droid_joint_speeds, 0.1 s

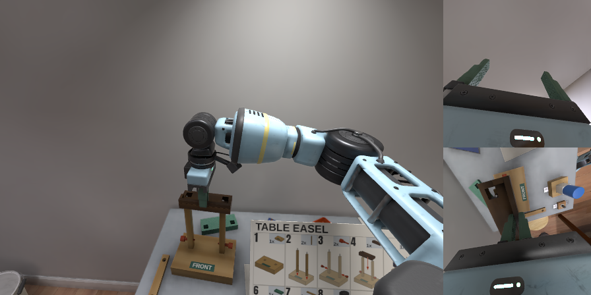R joints 105 32 -86 91 95 -95 2, 495 -153 286, -2 2 -100, -83 55 3, 9. L joints 113 25 -31 58 43 -59 26, 699 308 776, 99 -16 -2, 14 93 -33, 110. Torso joints 501. Base. Camera 119 -38 655, 81 -36 -46, -41 -91 0

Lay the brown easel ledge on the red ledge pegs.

[-0.03, -0.04, 0.00, 0.01, -0.02, 0.02, 0.05, 1.00, 0.00, 0.00, 0.00, 0.00, 0.00, 0.00, 0.00, 0.00, 0.000, 0.000, 0.000, 0.00]
